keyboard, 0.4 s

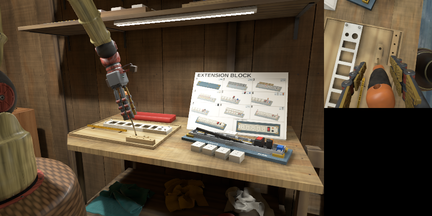R -136 211 894, 31 95 -6, -20 0 -98, 58. Base. Camera 1130, 0 21 98, 100 2 0

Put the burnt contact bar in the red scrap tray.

> d70 r17 s13 i1 e2 j2 x35
